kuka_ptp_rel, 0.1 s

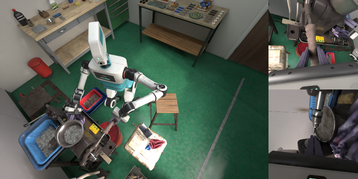R joints 46 13 -33 113 -1 -89 134, 639 -129 221, 91 -1 -40, -40 15 -91, 2. L joints 110 69 -92 109 -67 65 33, 496 209 229, 35 -54 -77, -22 -84 49, 30. Torso joints 200. Base. Camera 673 532 1175, -47 -22 -85, -32 95 -7

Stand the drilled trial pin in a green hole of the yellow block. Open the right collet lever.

R: GRIP(0.2)
L: PTP_REL {A1 0.29, A2 -0.40, A3 -0.11, A4 1.31, A5 -1.42, A6 -0.64, A7 3.07}
L: GRIP(0.1)
